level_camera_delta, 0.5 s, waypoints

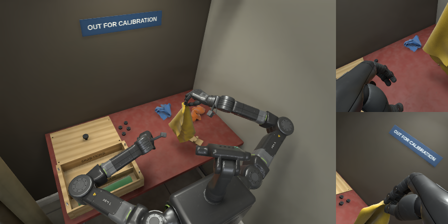R 171 773 878, -46 82 34, -66 -57 48, 0, tips 15 38 126, 24 51 126, 6 52 126, -10 43 56, -22 42 51. L -4 973 747, 33 92 21, 38 7 -92, 44, tips 15 -17 124, 24 -76 125, 7 -77 125, -10 -41 66, -21 -40 59. Base. Camera 2026, 6 69 72, 100 -9 0

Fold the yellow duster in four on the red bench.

R500490500t501520493i498492497m499491495r500500500l500500500 L540480520515483470499t500500500i500500500m500500500r500500498l500500498 B500500500
